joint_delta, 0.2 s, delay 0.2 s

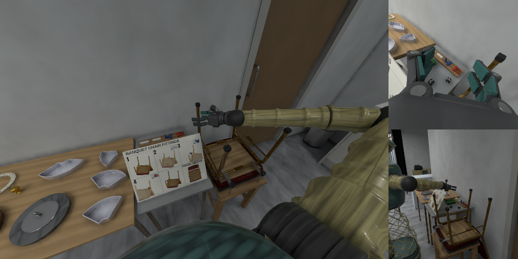R joints 159 81 8 129 29 12 67, 688 -345 1059, 80 48 -36, 49 -87 -7, 84. Torso joints 656. Camera 127 -40 1514, 68 -33 -65, -44 -90 0

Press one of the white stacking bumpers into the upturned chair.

R427335574514638631534500
